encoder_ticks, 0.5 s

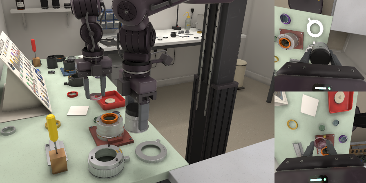R joints 78 4 -110 79 -67 -8 76, 430 26 131, 0 -1 -100, -100 1 0, 42. L joints 67 63 -94 109 -70 -18 137, 389 278 157, 0 0 -100, -6 100 0, 58. Torso joints 917. Base. Camera 611 774 471, -38 -84 -40, -91 41 1
2938,2098,791,2947,1285,1959,2910,42,2813,2766,983,3292,1250,1847,3605,58,917,0,0,2048

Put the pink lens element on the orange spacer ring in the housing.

2900,1958,801,2831,1270,1955,2939,34,2813,2764,983,3292,1249,1847,3607,40,917,0,0,2048
